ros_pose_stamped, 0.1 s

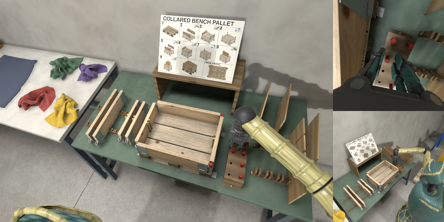R 557 -491 138, 0 0 -100, -33 -94 0, 28. Base. Camera 87 -257 1062, 60 9 -79, 1 -99 -11
pose: {position: {x: 0.5566, y: -0.4905, z: 0.1380}, orientation: {x: -0.986, y: 0.168, z: 0.001, w: 0.000}}
gripper: {position: 0.0275}
base: {forward: 0.0000, left: 0.0000, turn_left: 0.000}

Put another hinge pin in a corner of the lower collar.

pose: {position: {x: 0.5568, y: -0.4912, z: 0.1194}, orientation: {x: -0.986, y: 0.168, z: 0.001, w: 0.000}}
